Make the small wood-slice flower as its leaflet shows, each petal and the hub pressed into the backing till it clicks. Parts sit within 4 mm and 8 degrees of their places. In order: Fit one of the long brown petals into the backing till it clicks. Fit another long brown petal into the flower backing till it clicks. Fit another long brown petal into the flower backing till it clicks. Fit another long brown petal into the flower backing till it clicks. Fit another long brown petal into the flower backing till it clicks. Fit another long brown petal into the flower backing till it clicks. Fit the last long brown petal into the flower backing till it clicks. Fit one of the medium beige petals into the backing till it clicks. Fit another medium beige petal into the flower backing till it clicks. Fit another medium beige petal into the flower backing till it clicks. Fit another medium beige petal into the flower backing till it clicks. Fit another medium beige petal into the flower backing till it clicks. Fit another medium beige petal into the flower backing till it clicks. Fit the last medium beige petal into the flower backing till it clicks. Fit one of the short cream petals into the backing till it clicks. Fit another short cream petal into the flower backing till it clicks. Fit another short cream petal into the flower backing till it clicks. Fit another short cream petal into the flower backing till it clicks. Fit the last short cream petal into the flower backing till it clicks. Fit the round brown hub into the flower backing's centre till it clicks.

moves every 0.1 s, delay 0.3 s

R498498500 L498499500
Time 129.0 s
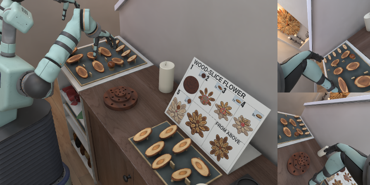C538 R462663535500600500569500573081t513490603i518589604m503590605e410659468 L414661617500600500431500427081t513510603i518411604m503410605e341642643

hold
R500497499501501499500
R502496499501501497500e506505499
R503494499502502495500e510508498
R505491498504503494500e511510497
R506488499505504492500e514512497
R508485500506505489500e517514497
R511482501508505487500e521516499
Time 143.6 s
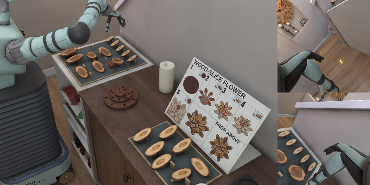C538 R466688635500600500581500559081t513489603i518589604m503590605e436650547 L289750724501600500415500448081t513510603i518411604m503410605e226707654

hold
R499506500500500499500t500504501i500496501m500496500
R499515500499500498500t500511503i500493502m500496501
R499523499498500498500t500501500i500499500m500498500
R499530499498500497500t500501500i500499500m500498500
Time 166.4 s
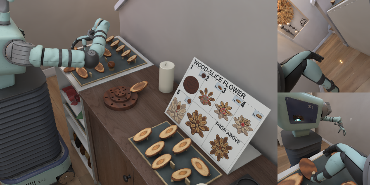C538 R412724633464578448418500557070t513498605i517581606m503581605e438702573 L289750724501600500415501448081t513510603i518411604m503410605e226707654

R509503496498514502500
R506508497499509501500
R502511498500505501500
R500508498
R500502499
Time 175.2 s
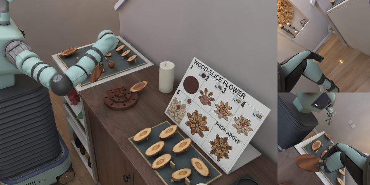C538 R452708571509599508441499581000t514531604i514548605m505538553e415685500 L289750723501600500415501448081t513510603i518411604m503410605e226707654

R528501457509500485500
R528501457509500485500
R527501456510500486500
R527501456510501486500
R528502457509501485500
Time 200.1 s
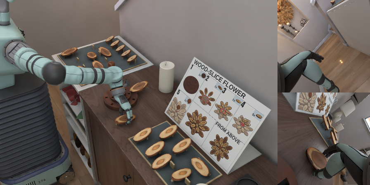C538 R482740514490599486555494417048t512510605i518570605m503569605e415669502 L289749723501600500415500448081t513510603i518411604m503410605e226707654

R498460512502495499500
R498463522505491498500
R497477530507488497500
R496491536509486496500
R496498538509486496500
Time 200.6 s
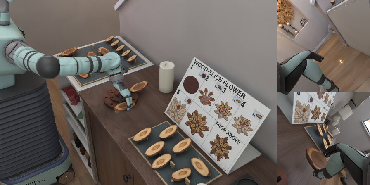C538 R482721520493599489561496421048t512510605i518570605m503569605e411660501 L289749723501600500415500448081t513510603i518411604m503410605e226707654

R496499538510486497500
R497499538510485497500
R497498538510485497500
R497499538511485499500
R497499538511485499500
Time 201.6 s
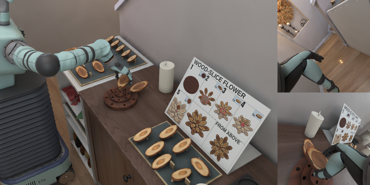C538 R479720563498597524594510468048t512510605i518570605m503569605e412661502 L289750723501600500415500448081t513510603i518411604m503410605e226707654

R498513526508490501500
R499517514505494501500
R499516504
R499509500
hold
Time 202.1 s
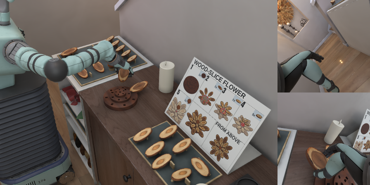C538 R479725579489593536598515490048t512510605i518570605m503569605e418669504 L289750723501600500415500448081t513510603i518411604m503410605e226707654

hold
hold
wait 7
R500504500500501500500
R500510500501502500500
R500509500
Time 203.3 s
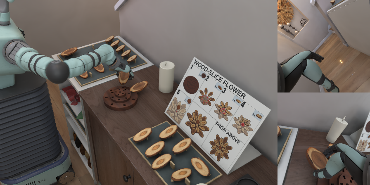C538 R479728579489593536598515490048t512510605i518570605m503569605e418670504 L289750723501600500415500448081t513510603i518411604m503410605e226707654

R499506499
R499503499
R500500499
R501499498500499500500
R502499497500498500500
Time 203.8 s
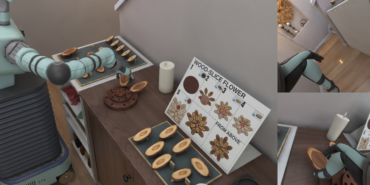C538 R479732579490592537598516488048t512510605i518570605m503569605e419672505 L289750723501600500415500448081t513510603i518411604m503410605e226707654

R502499497500497500500
R501499498499496499500
R499501499498498495500t500530493i500482497m501492499
R496503501497501491500
R494504503496503489500
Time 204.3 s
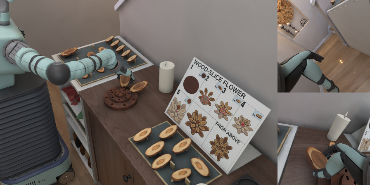C538 R480733578488593536599515493047t514509605i517569605m503568605e419672505 L289750723501600500415501448081t513510603i518411604m503410605e226707654

R494504503495504489500
R496504503495503492500t499530493
R497504503496502495500
R498502501
hold
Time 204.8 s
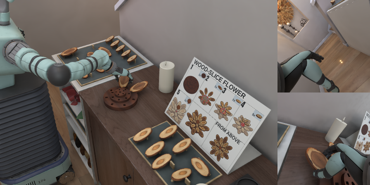C538 R478736579506596528599497488047t513509605i518569605m504569605e420674505 L289750723501600500415500448081t513510603i518411604m503410605e226707654

hold
Rt501515498i500491499m500495499
Rt501500500i499500500m500499500
Rt500499500i500501500m500501500
Rt500499500i500502500m500502500
Rt500499500i500502500m500502500
Rt500498500i500503500m500503500
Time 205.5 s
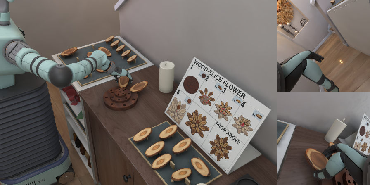C538 R478736579508596526599495487051t512507604i518571605m504570605e420675505 L289750723501600500415500448081t513510603i518411604m503410605e226707654

Rt500491500i500507500m500507500
Rt501494500i500505500m500506500
Ri500502500m500503500
Rt501500500
hold
Rt500501500
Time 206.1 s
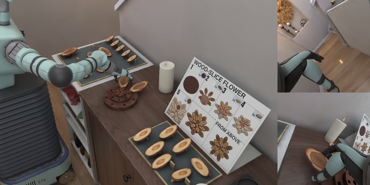C538 R478736579508596527599495487064t513501605i518577605m504577605e420675505 L289750723501600500415500448081t513510603i518411604m503410605e226707654

R499496500m499500500
R499492500
R496489498499499502500
R491488494497499507500
R485489491497498511500
R481492490497497513500
R483496490496498513500
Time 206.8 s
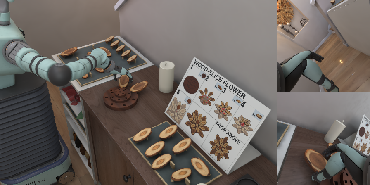C538 R476733578503597525599500487063t513501605i518577605m503577605e419672505 L289750723501600500415500448081t513510603i518411604m503410605e226707654

R488500492496498512500
R493503495497498510500
R497506498
R499507500
R498510500
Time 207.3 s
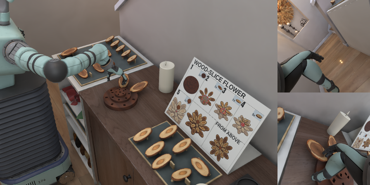C538 R468732573481596518597521491063t513501605i518577605m503577605e417668504 L289750723501600500415501448081t513510603i518411604m503410605e226707654

R499511500
R499510499i499501500m500501501
hold
hold
R499495500500500502500t500495500i499507500m500507501
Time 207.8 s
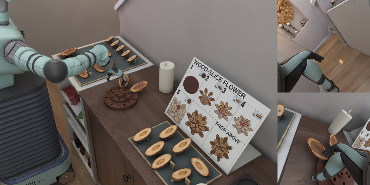C538 R468733573483597518598519491062t513501605i518576605m503576605e418669504 L288750723501600500415501448081t513510603i518411604m503410605e226707654

R498482503500499500500t500492500i499509500m501512501
R496475515500496498500i500508500m500509500
R491477528500492498500i500503500m500503500
R488486540500488497500e519513516
R488495548500486496500e524519523
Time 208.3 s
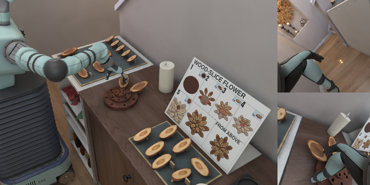C538 R468728576484597517598517494079t512494605i517585605m504586606e418668504 L289749723500600500415500448081t513510603i518411604m503410605e226707654

R488498551501485496500e526524528
R487499551501485496500e524521530
R487498550502485496500e522518534
R487498550502485496500
R487499549502486496500
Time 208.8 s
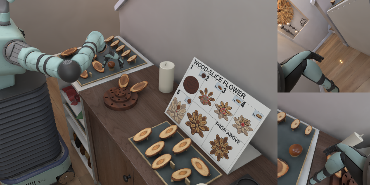C538 R461724602487598513597511520080t513493604i518585605m504586606e430678518 L289749724501600500415500448081t513510603i518411604m503410605e226707654

R487498550503486496500
R487499550503485496500
R488499549503485496500
R488499549503486496500
R488499548503486497500
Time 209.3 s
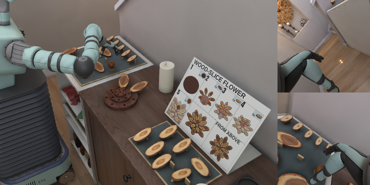C538 R455724631490599513588503547080t513493604i518585605m504586606e440685539 L289750724501600500415500448081t513510603i518411604m503410605e226707654

R489502543503487497500e501514535
R491505536504489497500
R494510521503493499500
R498513508
R500508501
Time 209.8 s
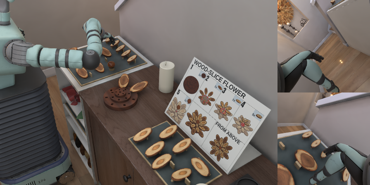C538 R448726656492599515573496568080t513493604i518585605m504586606e442691560 L289750724501600500415500448081t513510603i518411604m503410605e226707654

R500502499501500499500
hold
hold
hold
hold
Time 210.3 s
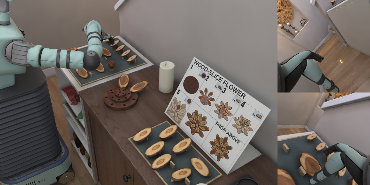C538 R448730659493598516572494569080t513493604i518585605m504586606e441694561 L288750724501600500415501448081t513510603i518411604m503410605e226707654

hold
hold
hold
R500498498
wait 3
R498508500t500505500i500494500m500496499
R498517502500500501500
R498518503m500496500
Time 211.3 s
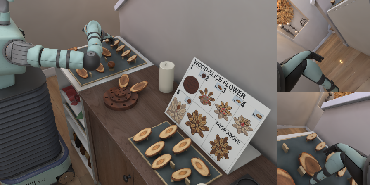C538 R448729659493598516572494569080t513493604i518585605m504586606e441694561 L289750724501600500415500448081t513510603i518411604m503410605e226707654

R498516502t500504500i500495500m500494500
R498513501500500500500t500504500i500495500
R499510501t500505500i500495500m500495500
Rt500504500i500495500m500495500
R499500499t500504500i500495500m500495500
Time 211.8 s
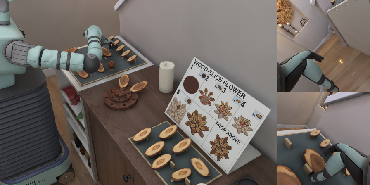C538 R447739660491598516572495569065t513500605i517576605m504578605e440699562 L289750724501600500415500448081t513510603i518411604m503410605e226707654

Rt500504500i500495500m500495500
Rt500504500i500495500m500495500
Rt500504500i500495500m500495500
Rt500499500i501500500m500495500
Ri500501500m500495500
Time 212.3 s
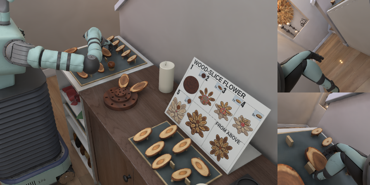C538 R447741661492598516572495569052t513506605i517570605m504571605e440700563 L289750724501600500415500448081t513510603i518411604m503410605e226707654

Rt500501500i500499500m499500500
Rt501513499i500492499m500498499
Rt501524497i500485498m500495498
Rt502529495i500482497m500491498
Ri499482497
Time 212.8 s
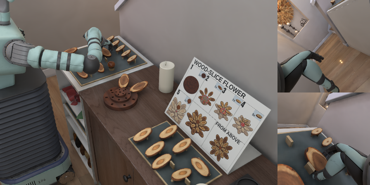C538 R447741661492598516572495569050t513506605i518569605m503568605e440700563 L289750724501600500415500448081t513510603i518411604m503410605e226707654

Rt502529494i499480496m500489498
hold
R500497499
R500489499
R500479499
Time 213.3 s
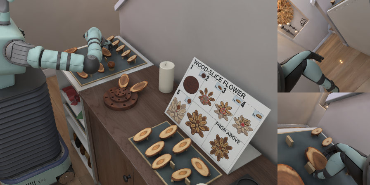C538 R447741661492598516572495569047t513508604i518568605m503567605e440700563 L289750724501600500415500448081t513510603i518411604m503410605e226707654

R500467498
R500459497499502500500e504479502
R505462491498508500500
R512471484497513499500
R515483481496516499500
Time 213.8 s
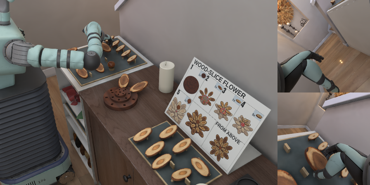C538 R447727660492598515573495568047t513508604i518568605m503567605e442692563 L289750724501600500415500448081t513510603i518411604m503410605e226707654

R515493479495518499500e501477496
R516498478495518499500e500476496
R516499479495518500500e499478497
R516498479495518500500e499479499
R516498479495518500500e499480500
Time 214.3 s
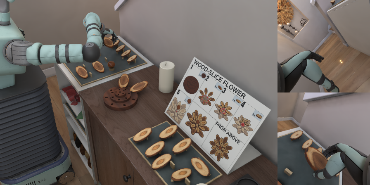C538 R456720650497599510590498543047t513508604i518568605m503567605e442680560 L289750724501600500415501448081t513510603i518411604m503410605e226707654

R516498479496518501500e499485501
R516498479496518501500e498485502
R516498478495518501500e498485503
R517498478495518501500e498488504
R517499479496518502500
